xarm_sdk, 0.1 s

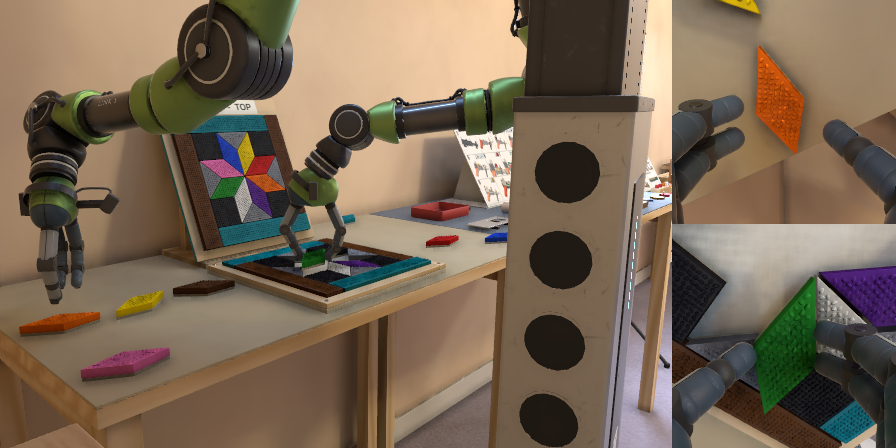R 350 -108 46, 0 0 -100, -84 -54 0, 37, tips 0 -27 145, 12 27 147, -12 27 147. L 517 285 59, 0 1 -100, -68 74 1, 51, tips 0 34 145, 12 -34 147, -12 -33 146. Base. Camera -226 751 303, 51 -84 -20, -85 -52 0
right.set_servo_cartesian([349.6, -107.7, 45.8, -179.9, 0.0, -57.2])
right.set_gripper_position(247)
right.move_thumb(0.0, -26.9, 145.4)
right.move_index(11.5, 27.0, 146.6)
right.move_middle(-11.5, 26.9, 147.0)
left.set_servo_cartesian([517.0, 284.9, 59.2, 179.6, 0.1, -137.5])
left.set_gripper_position(343)
left.move_thumb(0.0, 34.4, 145.3)
left.move_index(11.5, -33.9, 146.6)
left.move_middle(-11.5, -33.3, 146.4)
base.move(0.0, 0.0, 0.0)

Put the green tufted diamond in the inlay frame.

right.set_servo_cartesian([346.8, -106.8, 47.3, -180.7, 0.2, -56.4])
right.set_gripper_position(147)
right.move_thumb(0.0, -17.4, 143.1)
right.move_index(11.5, 18.9, 144.7)
right.move_middle(-11.5, 18.1, 145.1)
left.set_servo_cartesian([518.1, 284.2, 53.5, 179.9, 0.2, -137.5])
left.set_gripper_position(346)
left.move_thumb(0.0, 34.7, 145.3)
left.move_index(11.5, -33.6, 146.6)
left.move_middle(-11.5, -32.8, 146.5)
base.move(0.1, -0.1, 0.0)
